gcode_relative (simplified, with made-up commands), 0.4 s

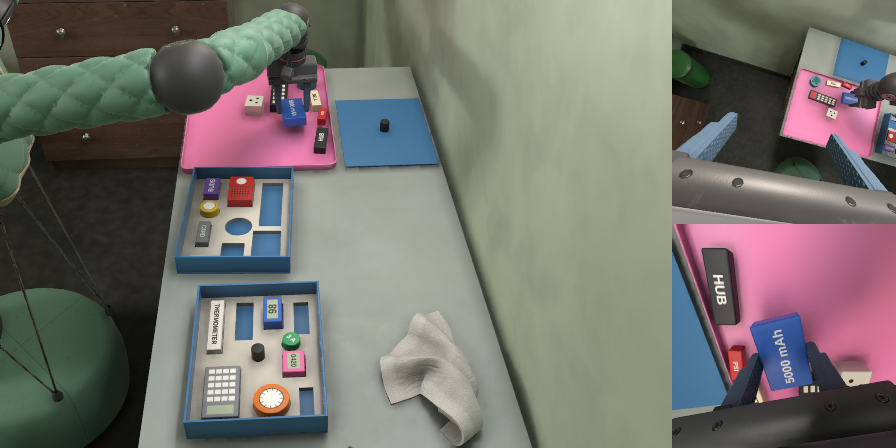R 781 50 56, 0 0 -100, -100 -3 0, 53. L 584 386 478, 43 0 -90, 0 -100 0, 110. Base. Camera 659 -1447 966, 12 75 -65, 99 -14 2

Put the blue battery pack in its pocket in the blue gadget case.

T1 G91 G1 X-12.8 Y-60.4 Z29.7 A0.2 B-0.2 C-1.4 S43.4
T2 G91 G1 X-0.4 Y0.1 Z0.2
